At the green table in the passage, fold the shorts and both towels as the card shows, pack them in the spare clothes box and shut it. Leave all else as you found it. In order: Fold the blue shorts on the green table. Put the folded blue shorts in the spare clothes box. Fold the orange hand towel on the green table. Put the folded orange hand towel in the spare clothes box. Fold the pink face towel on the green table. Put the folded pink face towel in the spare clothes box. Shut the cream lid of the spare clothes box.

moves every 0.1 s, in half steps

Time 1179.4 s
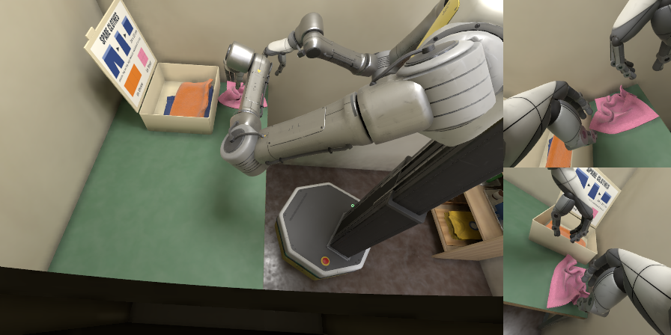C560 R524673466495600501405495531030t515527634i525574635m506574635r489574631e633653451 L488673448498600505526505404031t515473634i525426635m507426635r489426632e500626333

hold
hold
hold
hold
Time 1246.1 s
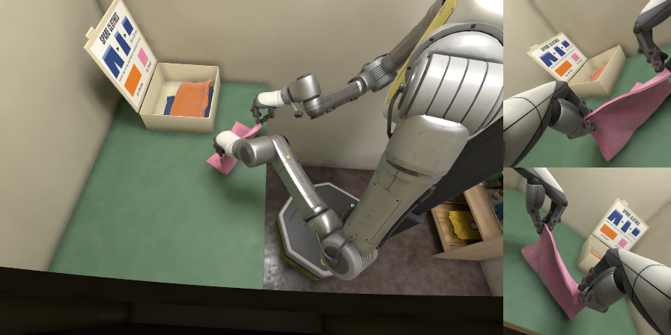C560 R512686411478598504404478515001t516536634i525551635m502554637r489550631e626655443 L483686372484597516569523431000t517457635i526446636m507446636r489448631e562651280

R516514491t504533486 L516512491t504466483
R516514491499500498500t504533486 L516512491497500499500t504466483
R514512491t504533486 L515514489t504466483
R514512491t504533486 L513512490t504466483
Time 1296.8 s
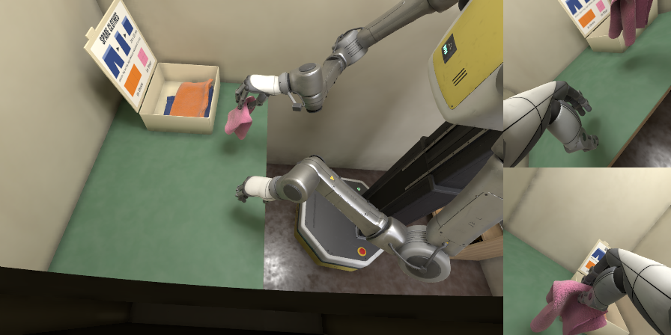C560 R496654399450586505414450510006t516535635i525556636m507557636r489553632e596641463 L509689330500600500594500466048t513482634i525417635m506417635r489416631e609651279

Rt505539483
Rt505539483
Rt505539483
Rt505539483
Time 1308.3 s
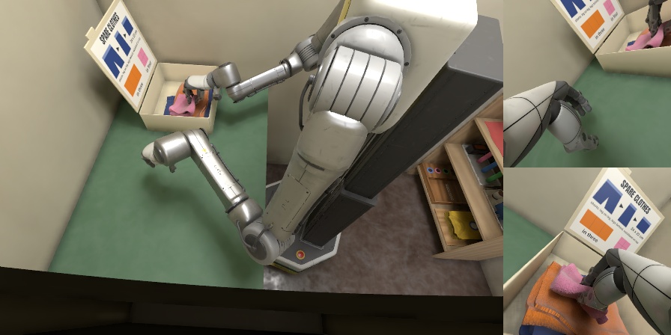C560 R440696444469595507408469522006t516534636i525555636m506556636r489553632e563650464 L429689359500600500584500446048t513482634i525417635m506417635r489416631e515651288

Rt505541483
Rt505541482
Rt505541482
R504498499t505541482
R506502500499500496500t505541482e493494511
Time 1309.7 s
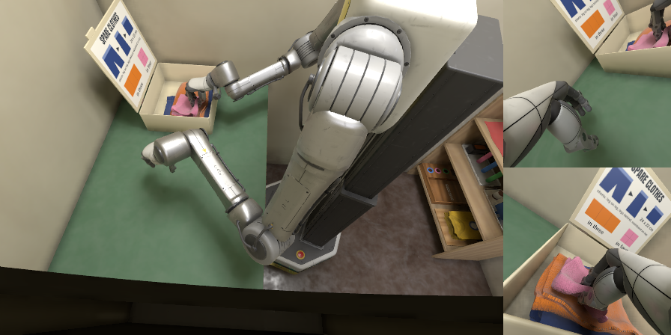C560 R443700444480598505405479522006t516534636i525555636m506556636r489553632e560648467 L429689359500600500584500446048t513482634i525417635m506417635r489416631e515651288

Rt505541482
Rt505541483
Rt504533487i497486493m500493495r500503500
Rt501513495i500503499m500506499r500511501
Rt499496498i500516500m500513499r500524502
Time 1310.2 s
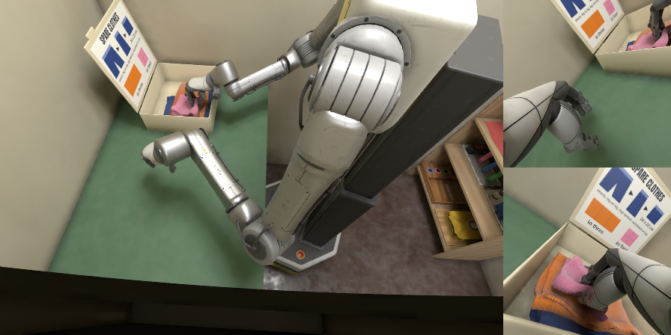C560 R443700444480598504405480522009t516535635i526559636m507561636r489560632e560648467 L429689359500600500584500446048t513482634i525417635m506417635r489416631e515651288

Rt499490499i500519501m500518500r500518500
Rt498488499i499519499m500516499
Rt499492500i499510499m500509500r500504498
Rt500498500i499502499m500502500
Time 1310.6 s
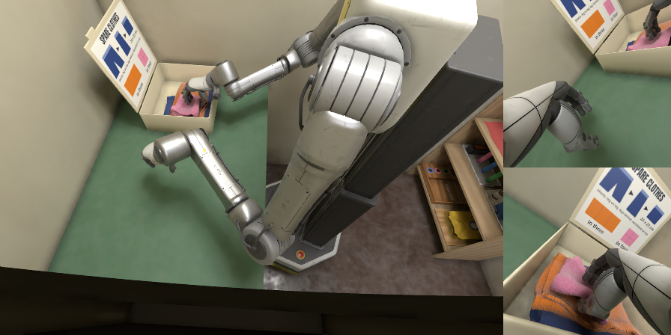C560 R443700444480598504405480522038t514524634i525578635m507578635r489575631e560648467 L429689359500600500584500446048t513482634i525417635m506417635r489416631e515651288

Rt500501500i500498500m500498500
hold
R502496499
hold
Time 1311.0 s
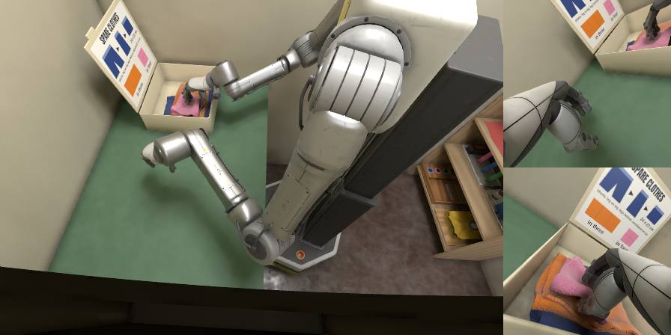C560 R443699444480598504405480522034t514525634i525576635m507576635r489576631e560648467 L429689359500600500584500446048t513482634i525417635m506417635r489416631e515651288

hold
hold
R500496500
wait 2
R503496501
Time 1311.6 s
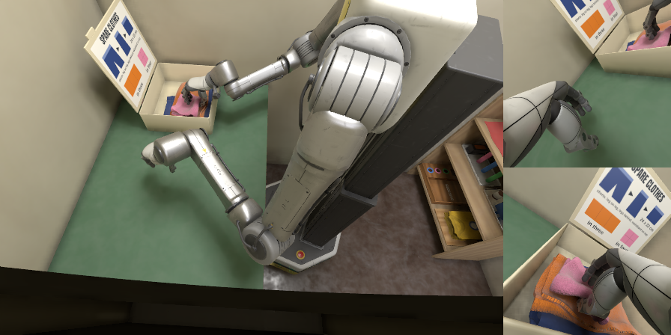C560 R443699444480598504405480522034t514525634i525576635m507576635r489576631e560648467 L429689359500600500584500446048t513482634i525417635m506417635r489416631e515651288

hold
hold
hold
R504488499499500498500
R504476499499500496500
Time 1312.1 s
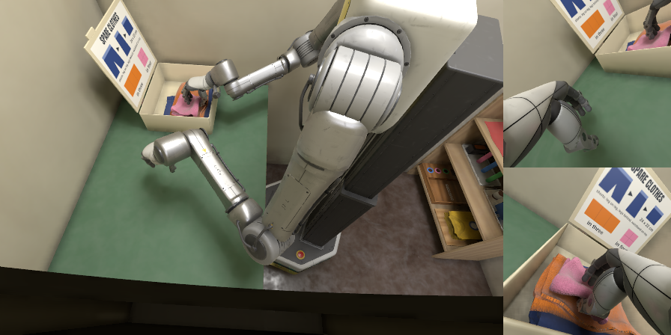C560 R443698444481598504405480523034t514525634i525576635m507576635r489576631e560648468 L429689359500600500584500446048t513482634i525417635m506417635r489416631e515651288

R506470500499500496500
R510470499
R512468498499500498500
R515466500
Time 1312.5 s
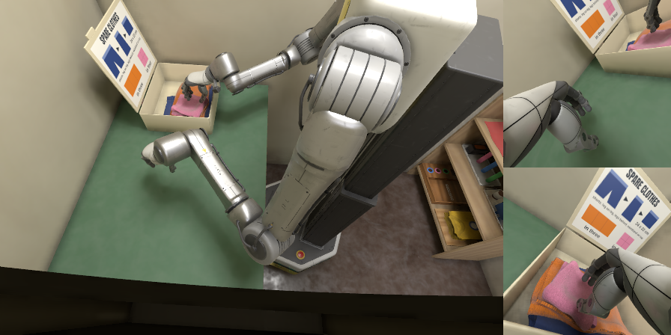C560 R445692444483598504404482523034t514525634i525576635m507576635r489576631e560647470 L429689359500600500584500446048t513482634i525417635m506417635r489416631e515651288

R513464500
R508464498501500502500e497492516
R503462495e492492513
R503462495501500502500
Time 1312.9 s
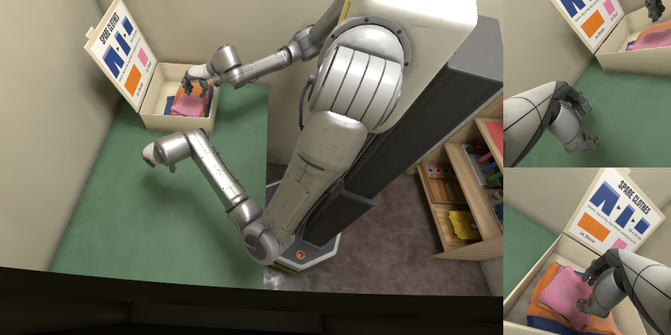C560 R446684444482598504404482523034t514525634i525576635m507576635r489576631e560645473 L429689359500600500584500446048t513482634i525417635m506417635r489416631e515651288

R503462495501500502500
R501464496501500504500
R498466494
R494470495501500502500
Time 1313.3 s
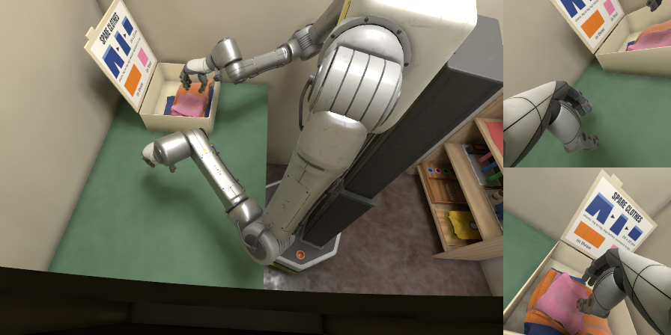C560 R446677443480598504405480522034t514525634i525576635m507576635r489576631e559645473 L429689359500600500584500446048t513482634i525417635m506417635r489416631e515651288

R492472496501500504500
R492476496
R497484497
hold
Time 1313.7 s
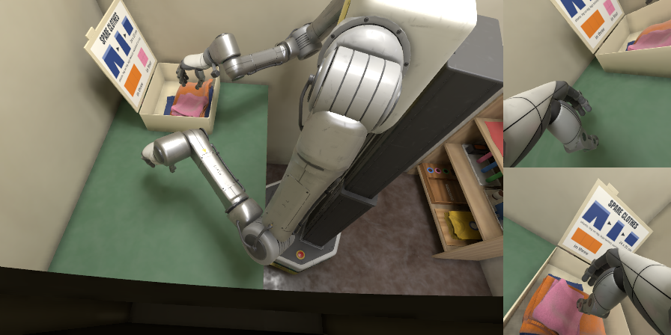C560 R444672442478598505405478522034t514525634i525576635m507576635r489576631e557644473 L429689359500600500584500446048t513482634i525417635m506417635r489416631e515651288

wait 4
R502500499
hold
R502500499
hold
hold
hold
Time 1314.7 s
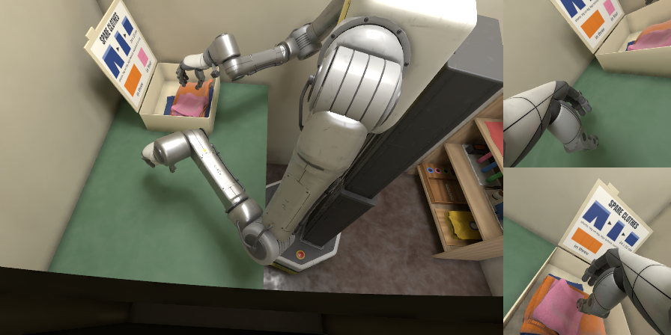C560 R444672442478598505405478522034t514525634i525576635m507576635r489576631e557644473 L429689359500600500584500446048t513482634i525417635m506417635r489416631e515651288

Re503510484
Re509522462
Re510522459
hold
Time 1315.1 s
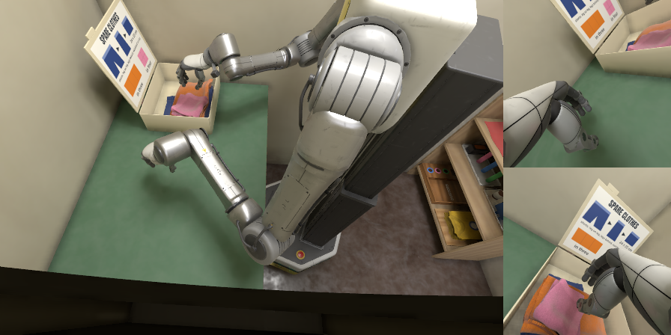C560 R444672442479598505405478522034t514525634i525576635m507576635r489576631e559648467 L429689359500600500584500446048t513482634i525417635m506417635r489416631e515651288

hold
hold
R498508507499504498500
R493518513499506496500
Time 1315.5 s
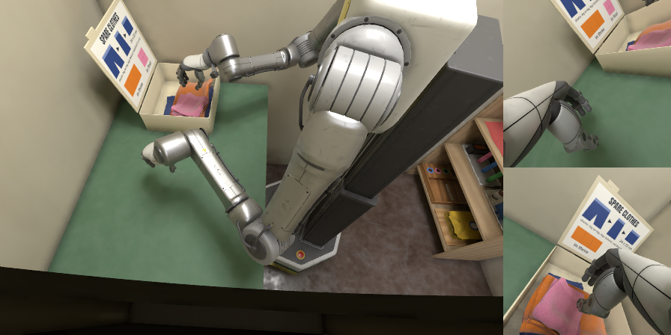C560 R444673443480598505405479524034t514525634i525576635m507576635r489576631e558648466 L429689360500600500584500446048t513482634i525417635m506417635r489416631e515651288

R490524516498508494500
R488526516498510492500
R490528516498512492500
R491532518498512492500
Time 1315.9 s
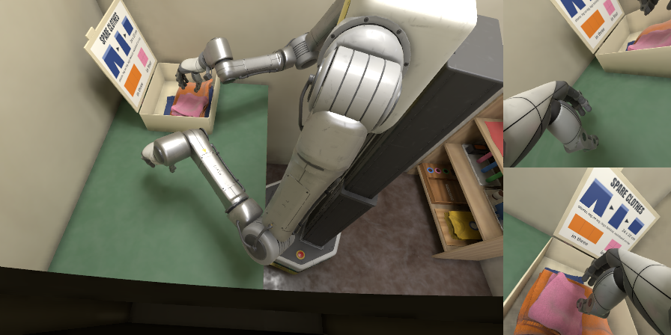C560 R441680446486599504406485532034t514525634i525576635m507576635r489576631e555648464 L429689359500600500584500446048t513482634i525417635m506417635r489416631e515651288

R490532516498512492500
R490532516498512492500
R492534515498512492500
R493536513498512492500
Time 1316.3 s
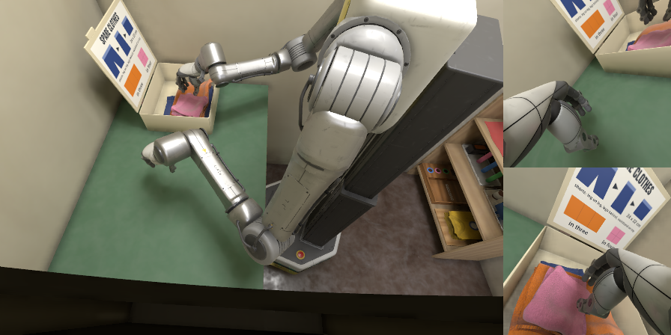C560 R439688449492600503409492540034t514525634i525576635m507576635r489576631e552648461 L429689359500600500584500446048t513482634i525417635m506417635r489416631e515651288

R493536513498510494500
R495536510499506496500
R497534509499504496500
R497530509497504497500
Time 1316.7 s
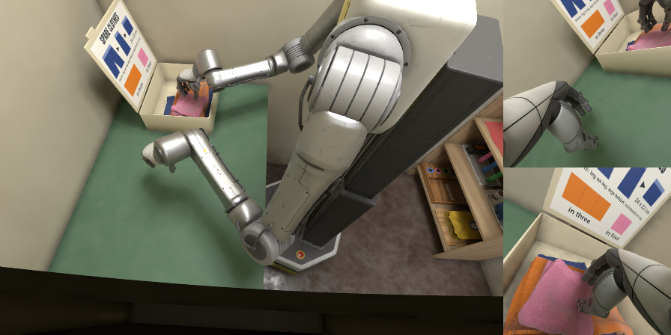C560 R437696452497600502411496545034t514525634i525576635m507576635r489576631e549648458 L429689359500600500584500446048t513482634i525417635m506417635r489416631e515651288

R498528507497504497500
R499526504499504498500
R501514502
hold
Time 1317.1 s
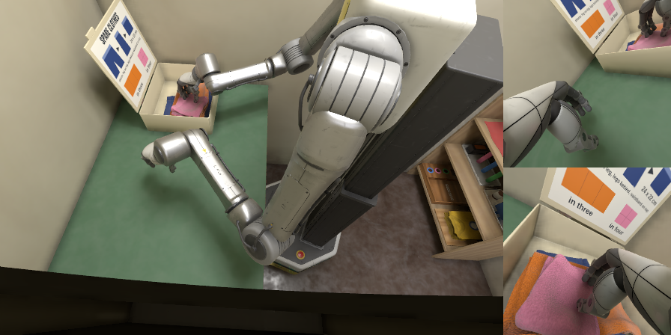C560 R437701452498600501412498547034t514525634i525576635m507576635r489576631e548648456 L429689359500600500584500446048t513482634i525417635m506417635r489416631e515651288

hold
hold
R503502501
R503504501
R502504499
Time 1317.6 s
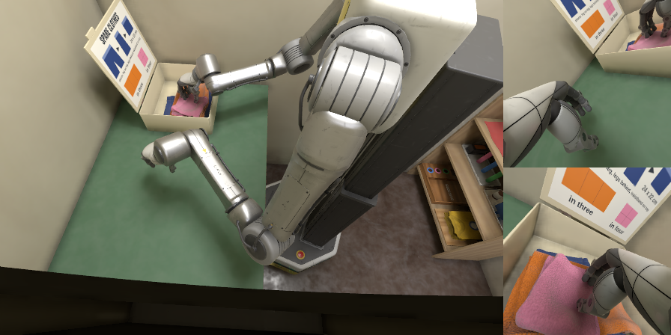C560 R437701453498600501412498547034t514525634i525576635m507576635r489576631e548648456 L429689359500600500584500446048t513482634i525417635m506417635r489416631e515651288

R502504499
R500502500500498500500
R497500499500494500500
R495498497500494500500
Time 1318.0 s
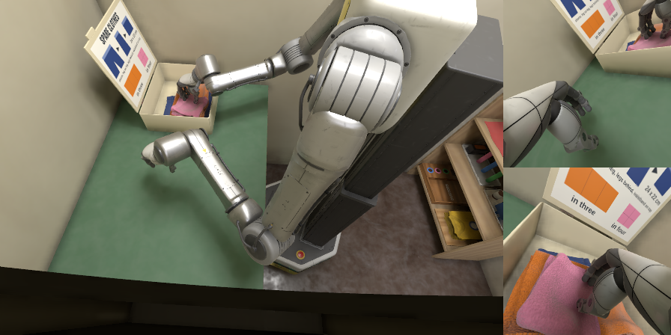C560 R436702452498600501410498545034t514525634i525576635m507575635r489576631e547648457 L429689359500600500584500446048t513482634i525417635m506417635r489416631e515651288

R495498497500494500500
R495498497500492500500
R495498497498492501500e492492513
R495498497498492501500
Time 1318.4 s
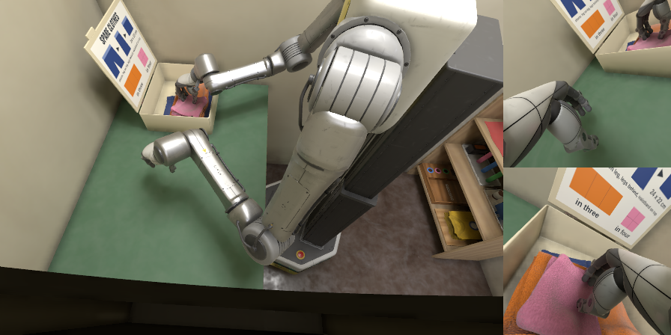C560 R435702452498600501408498540034t514525634i525575635m507575635r489576631e546647458 L429689359500600500584500446048t513482634i525417635m506417635r489416631e515651288

R497498499500494500500t500501501
R499498498
hold
hold
R503500501
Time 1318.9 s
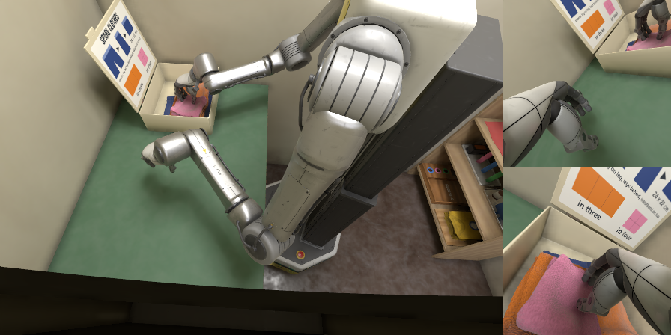C560 R434702451498600501407498538033t514526635i525575635m507575635r489576631e545646459 L429689359500600500584500446048t513482634i525417635m506417635r489416631e515651288

hold
R503498501500498500500t500501499
R499498498500496500500
R497498497501494502500t500500499
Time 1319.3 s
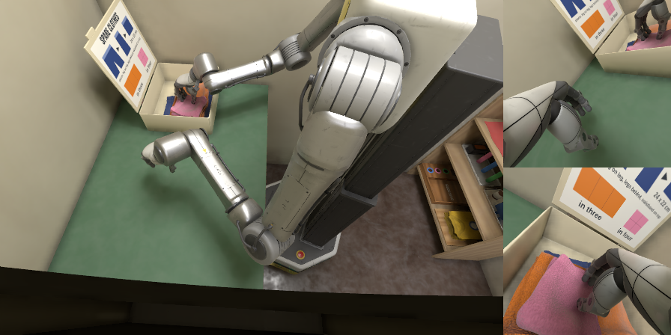C560 R434702451498600501407498536033t515527634i525575635m507575635r489576631e545646459 L429689359500600500584500446048t513482634i525417635m506417635r489416631e515651288

R495498497501492502500
R495498497500490500500
R494500495500490500500
R494498495500490500500
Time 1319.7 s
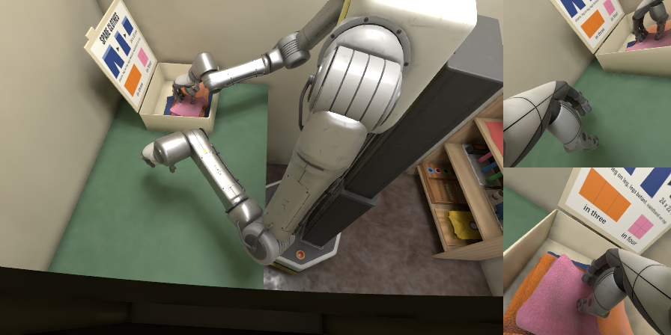C560 R432702450498600501404498529033t515526634i525575635m507575635r489576631e544645461 L429689359500600500584500446048t513482634i525417635m506417635r489416631e515651288

R494498495498492501500
R496498495498492501500
hold
hold
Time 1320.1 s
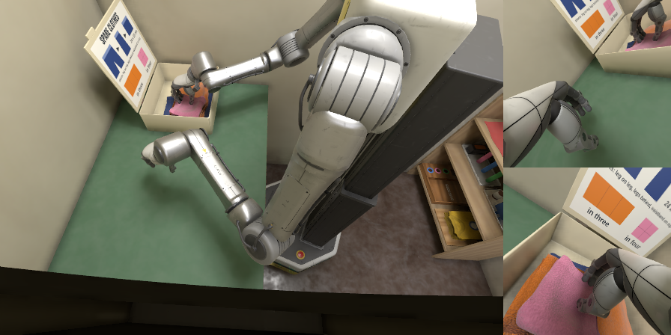C560 R431702449498600500403498525034t514526634i525575635m507575635r489576631e543644462 L429689359500600500584500446048t513482634i525417635m506417635r489416631e515651288

hold
hold
hold
Ri501501500
Rt500500501
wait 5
Ri499500500
Rt500500499
hold
hold
R502482499
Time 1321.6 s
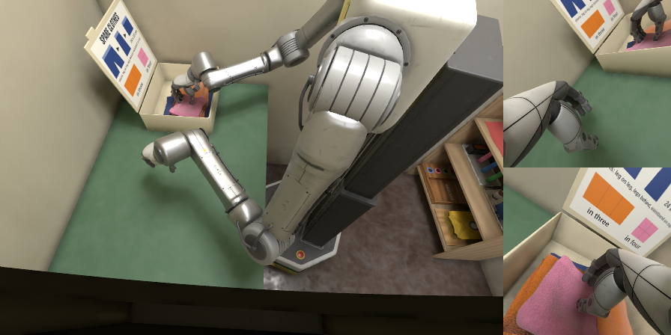C560 R431702449498600500403498525034t514526634i525576635m507575635r489576631e543644462 L429689359500600500584500446048t513482634i525417635m506417635r489416631e515651288

R502468499501500502500
R503460501501500504500
R504458501501500504500
R503454497501500504500
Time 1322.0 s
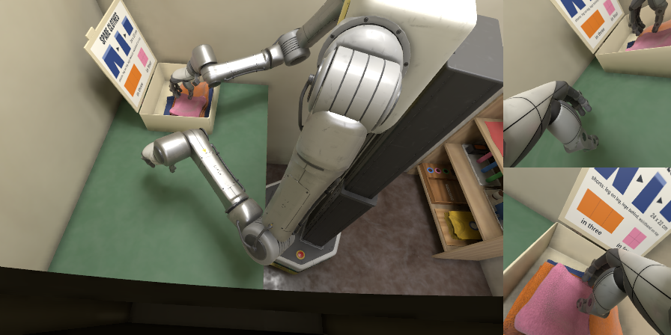C560 R432693449495600501403495525034t515526634i525576635m507575635r489576631e544644463 L429689359500600500584500446048t513482634i525417635m506417635r489416631e515651288

R502452493502500506500
R501452489502500506500e499496509
R502450487502502506500e496496508
R502448485502502506500
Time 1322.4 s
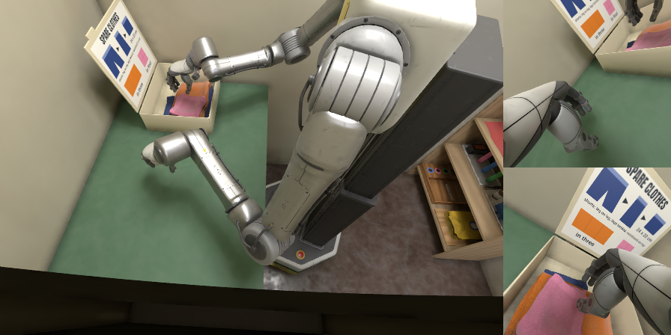C560 R431683447491600503404490526034t515526634i525576635m507575635r489576631e545644465 L429689359500600500584500446048t513482634i525417635m506417635r489416631e515651288

R501448483502500508500
R501446483502500508500
R502448487502500506500
R501448489502500506500
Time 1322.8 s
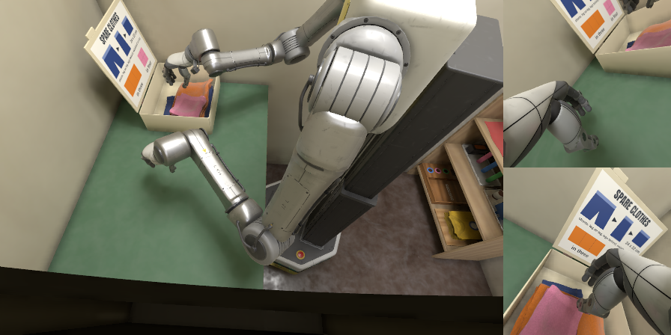C560 R431671444486599504404485526034t515526634i525576635m507575635r489576631e544643465 L429689359500600500584500446048t513482634i525417635m506417635r489416631e515651288

R499450490
R499450490501500504500
R499452490502500506500
R497454490
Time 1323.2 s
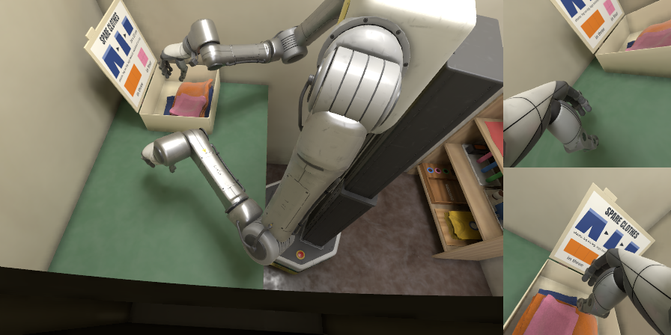C560 R430661442482598505405481525034t515526634i525576635m507575635r489576631e542642464 L429689359500600500584500446048t513482634i525417635m506417635r489416631e515651288

R498456492501500504500e483488505
R498460494501500504500e485488507
R499466496e487490504
R501478497501500502500
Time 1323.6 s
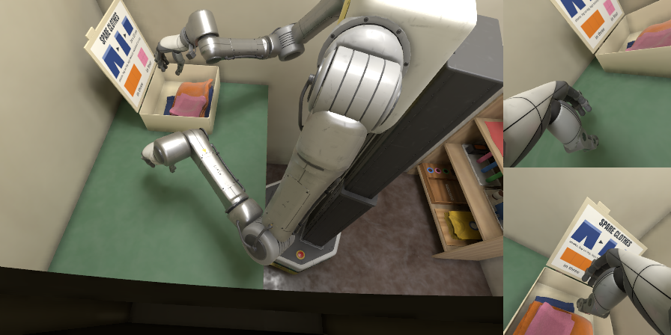C560 R429654440480598506405479525034t515526634i525576635m507575635r489576631e539640465 L429689359500600500584500446048t513482634i525417635m506417635r489416631e515651288

hold
R502498499
hold
R502496499t500498500i500502500m500503500r500502500
R497480499499500503500t499494500i500506500m500506500r500506500
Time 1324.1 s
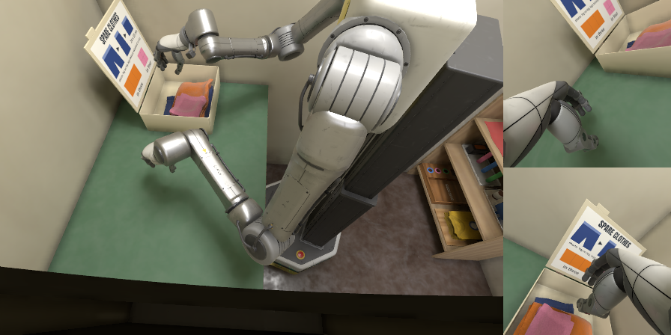C560 R429652440480598506406479525036t514525634i525577635m507577635r489577631e538640465 L429689359500600500584500446048t513482634i525417635m506417635r489416631e515651288

R491464497499498504500t499492500i500507500m500508500r500507500
R486454494501498504500t499494500
R484450495502500506500r500503500
R479448494502500506500
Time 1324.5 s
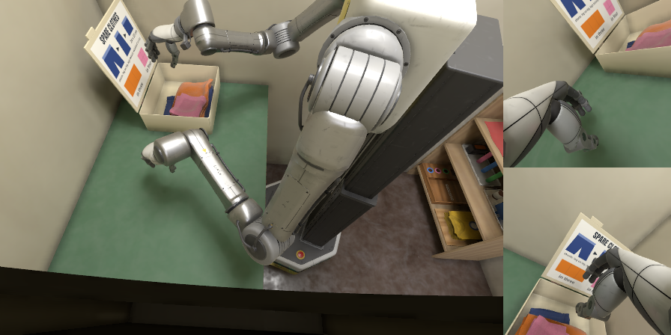C560 R425642439476597506406475525049t513518634i525583635m507584635r489584631e534638465 L429689359500600500584500446048t513482634i525417635m506417635r489416631e515651288

R475446495502498506500
R473446494502498506500
R473446494502498506500
R469446495502500506500e461468502
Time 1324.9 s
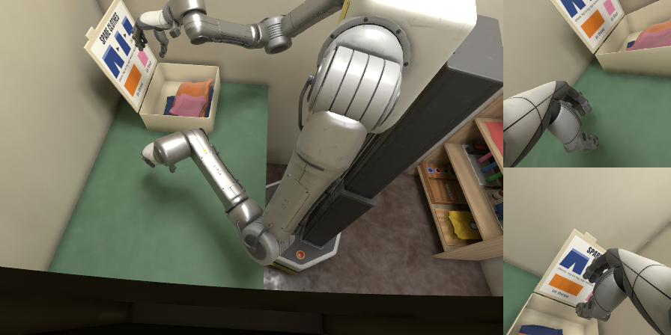C560 R418631437472596507407471523049t513518634i525583635m507584635r489584631e526633464 L429689359500600500584500446048t513482634i525417635m506417635r489416631e515651288

R467448496502500506500
R465452496502498506500
R463456497
R463456497499498504500
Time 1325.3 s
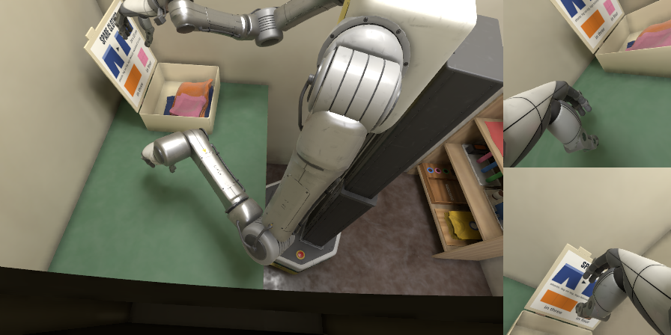C560 R409621436469595508408468522049t513518634i525583635m507584635r489584631e517625463 L429689359500600500584500446048t513482634i525417635m506417635r489416631e515651288

R465460496500498506500
R468466497
R470470499501500504500e473464506
R483480499e483472512
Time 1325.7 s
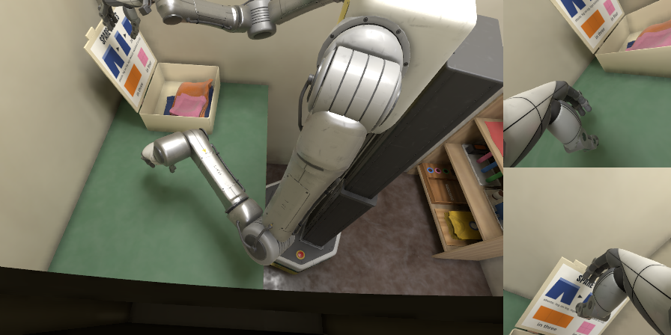C560 R402614436467594508409466521049t513518634i525583635m507584635r489584631e511618463 L429689359500600500584500446048t513482634i525417635m506417635r489416631e515651288

hold
hold
hold
hold
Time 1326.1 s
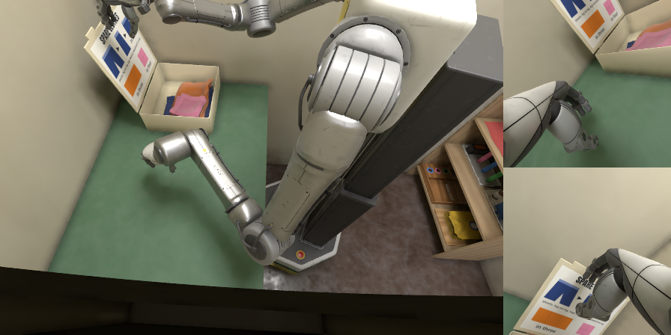C560 R402614436466594508409465521049t513518634i525583635m507584635r489584631e510617463 L429689359500600500584500446048t513482634i525417635m506417635r489416631e515651287

R494494500
R483488499499498498500
R479484498
R477484499499498498500
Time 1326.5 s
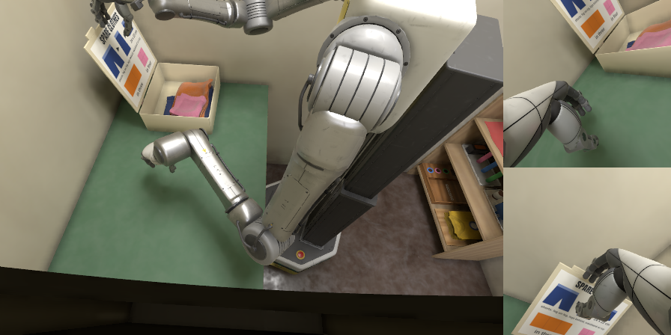C560 R397612435468594508408467520049t513518634i525583635m507584635r489584631e508614462 L429689359500600500584500446048t513482634i525417635m506417635r489416631e515651288

R474486498499498498500e479466507
R474486498499498498500e478458515
R473488500499498498500e479462507
R471492501
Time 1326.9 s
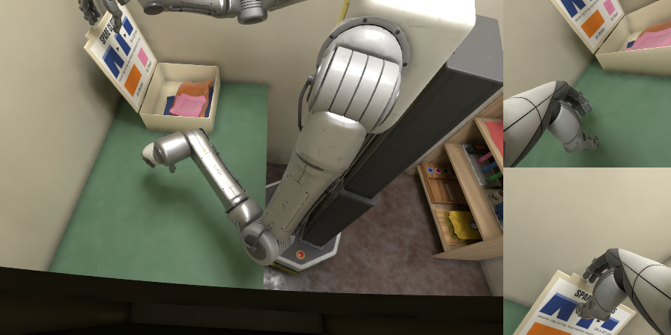C560 R391610435469595507407469519049t513518634i525583635m507584635r489584631e503607463 L429689359500600500584500446048t513482634i525417635m506417635r489416631e515651287

R466496498499498498500
R463498497499498498500e476462489
R461498495e475454495
R462500499497500499500e475458487
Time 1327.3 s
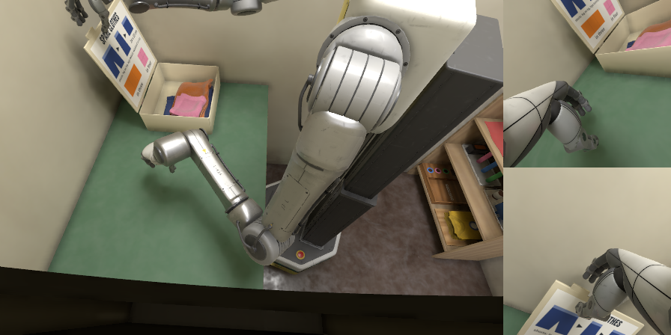C560 R382610434471596506406471518049t513518634i525583635m507584635r489584631e498599461 L429689359500600500584500446048t513482634i525417635m506417635r489416631e515651287

R469502501
R477504501499500498500
R490506501
R499512498
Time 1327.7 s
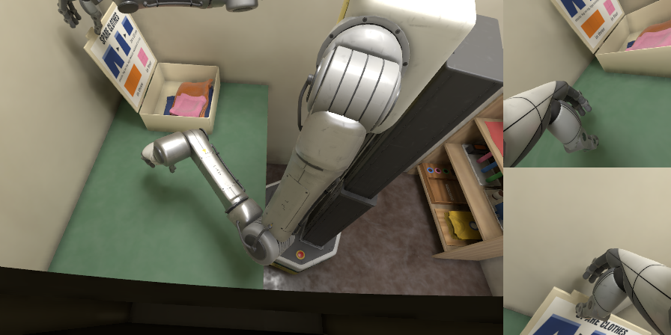C560 R377612434473596506406472518049t513518634i525583635m507584635r489584631e494594458 L429689359500600500584500446048t513482634i525417635m506417635r489416631e515651287

R506520500
R509526501
R511528501
R511526501
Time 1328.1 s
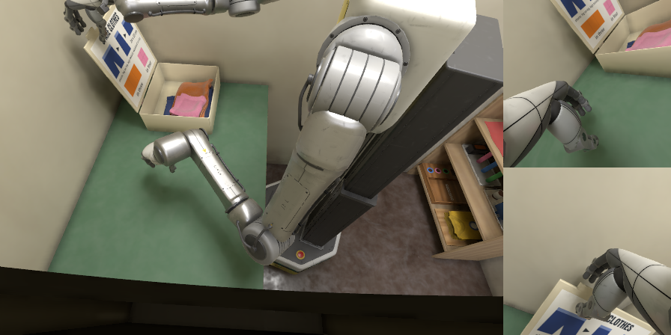C560 R378618433473596506406472518049t513518634i525583635m507584635r489584631e496598457 L429689359500600500584500446048t513482634i525417635m506417635r489416631e515651287

R509516501
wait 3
R504498501
R505498503
R507496502
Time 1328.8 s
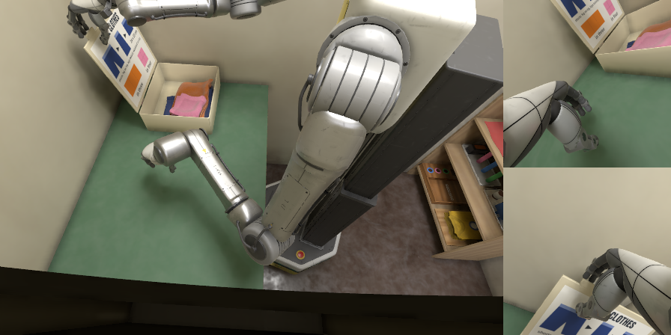C560 R379619434473596506406472518049t513518634i525583635m507584635r489584631e497600458 L429689359500600500584500446048t513482634i525417635m506417635r489416631e515651287

hold
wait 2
R503500501t501504500i500497500m500497500r500497500
R504502501t501507500i500493500m500493500r500493500
Rt502510500i500490500m500490500r500490500
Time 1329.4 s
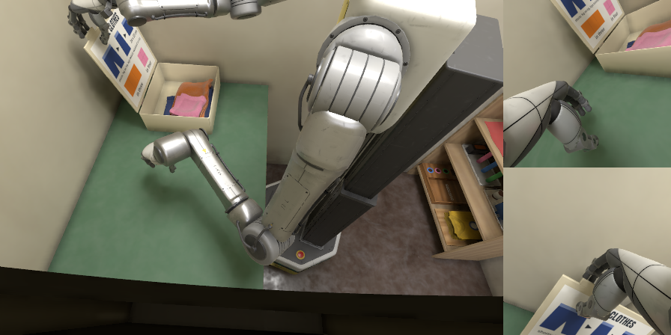C560 R379620433473596506406472518044t514521634i525580635m507581635r489582631e497600458 L429689359500600500584500446048t513482634i525417635m506417635r489416631e515651287

R505502503t501504500i500495500m500495500r500495500
R505502503t500503500i500496500m500495500r500495500
R506502500t500502500
R506502500t500506499i500496499
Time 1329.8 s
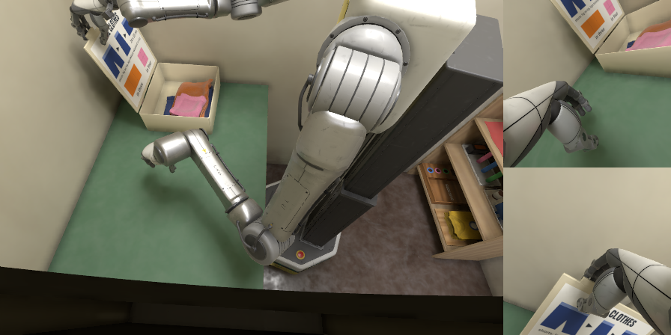C560 R379620434473596506406472518031t515527634i525574635m507573635r489575631e497601458 L429689359500600500584500446048t513482634i525417635m506417635r489416631e515651287

R506502500t501517496i499490498m500495499r500497499
R515498500501500502500t502524493i499486496m500493498r500496499
R523494501499500504500t501516495i499491497m500494498r500497499
R529494499500500506500t498488503i501508502m500504501r500501501
